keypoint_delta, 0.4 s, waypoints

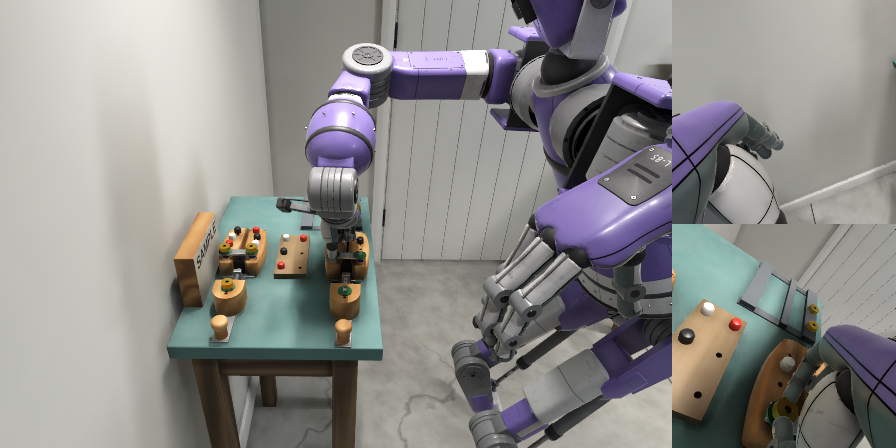R -1 521 738, 0 100 -1, 17 1 99, 6, tips 17 32 106, 18 60 108, 6 45 63, -10 43 56. L 172 241 265, 0 100 0, 99 0 17, 96, tips 15 12 123, 21 -106 124, 4 -106 125, -13 -107 122. Base. Camera 573, 0 52 85, 100 0 0

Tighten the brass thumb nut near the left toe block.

R499500499486500516512500485t502510495i502490495m500500500r500500500 L500500501 B500500500
